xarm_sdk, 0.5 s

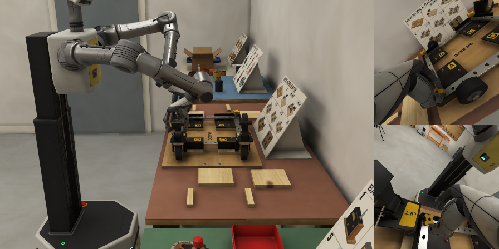R 538 -336 933, 0 0 -100, -95 32 0, 48, tips 13 19 134, 26 83 136, 7 83 136, -11 44 71. L 544 18 899, 1 -1 -100, -100 4 -1, 14, tips 16 -32 134, 24 -58 132, 4 -67 135, -11 -47 60. Base. Camera 632 -1946 1508, -3 94 -33, 100 2 -2
right.set_servo_cartesian([537.6, -336.4, 932.8, 179.9, 0.1, -108.8])
right.set_gripper_position(390)
right.move_thumb(13.4, 19.1, 133.9)
right.move_index(25.9, 82.8, 135.8)
right.move_middle(6.8, 82.8, 135.7)
right.move_ring(-10.7, 43.8, 71.1)
left.set_servo_cartesian([543.7, 18.2, 899.0, -179.6, -0.4, -92.2])
left.set_gripper_position(115)
left.move_thumb(15.5, -32.1, 134.0)
left.move_index(24.5, -58.1, 132.4)
left.move_middle(4.3, -66.6, 135.4)
left.move_ring(-10.7, -46.8, 60.3)
base.move(0.0, 0.0, 0.0)

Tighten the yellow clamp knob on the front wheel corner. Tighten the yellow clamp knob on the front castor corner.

right.set_servo_cartesian([537.8, -335.7, 932.9, 179.9, 0.1, -108.7])
right.set_gripper_position(388)
right.move_thumb(13.0, 18.4, 134.0)
right.move_index(26.0, 82.8, 135.8)
right.move_middle(6.9, 82.8, 135.7)
right.move_ring(-10.7, 43.8, 71.2)
left.set_servo_cartesian([546.6, 23.1, 898.6, -179.6, -0.3, -93.1])
left.set_gripper_position(268)
left.move_thumb(14.4, -23.1, 133.0)
left.move_index(25.5, -74.2, 134.2)
left.move_middle(4.8, -79.5, 134.9)
left.move_ring(-10.6, -44.8, 65.3)
base.move(0.0, -0.1, 0.0)
